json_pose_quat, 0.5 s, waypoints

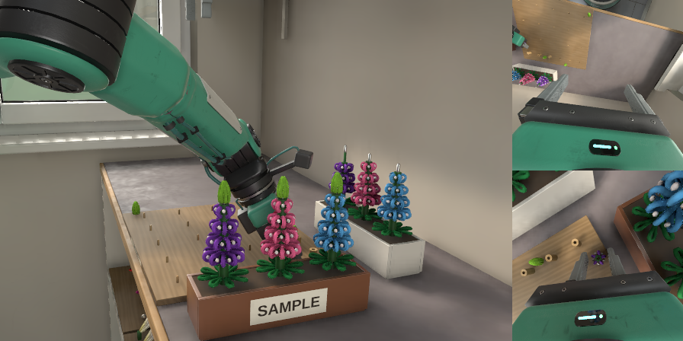R 662 -363 32, 47 -19 -86, -37 -93 0, 38. L 626 61 431, 0 0 -100, 0 100 0, 110. Base. Camera 315 -996 358, 38 89 -25, 92 -39 2
{"right": {"position": [0.662, -0.363, 0.032], "rotation": [0.051, 0.948, -0.179, 0.258], "gripper": 0.038}, "left": {"position": [0.626, 0.061, 0.431], "rotation": [0.001, 0.000, -1.000, -0.001], "gripper": 0.110}, "base": [0.000, 0.000, 0.000]}

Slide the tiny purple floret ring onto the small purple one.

{"right": {"position": [0.662, -0.364, 0.032], "rotation": [0.054, 0.948, -0.178, 0.257], "gripper": 0.000}}
